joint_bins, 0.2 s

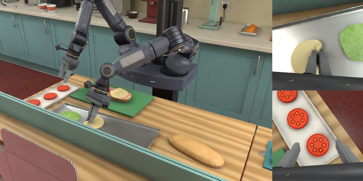R joints 8 25 1 114 104 -29 83, 500 -318 72, 42 -24 -87, -48 -87 0, 77. L joints 0 67 33 70 97 -44 49, 683 14 21, 52 -10 -85, -25 -97 -4, 5. Torso joints 483. Base. Camera 1385 649 642, -77 -45 -46, -50 86 1

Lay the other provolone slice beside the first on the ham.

128 128 128 128 128 128 128 178 128 127 129 128 129 127 127 5 128 128 128 128
